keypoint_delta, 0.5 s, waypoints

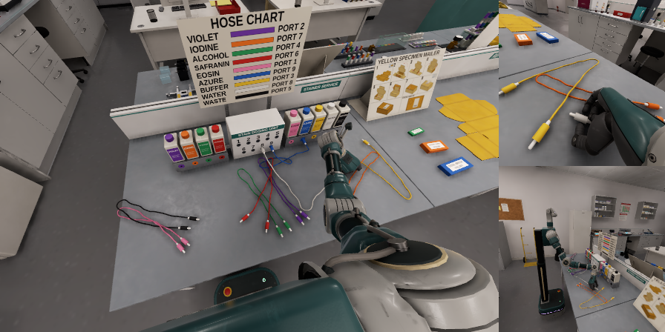R 458 696 474, 31 89 34, 72 2 -69, 12, tips 18 28 106, 18 66 107, 6 43 74, -10 40 66, -21 39 60. Base. Head -15 56. Camera 1512, 0 83 56, 100 0 0

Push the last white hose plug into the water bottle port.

R499503500500500499500500499t500500500i499500502m500500500r500500500l500500500 B500500500
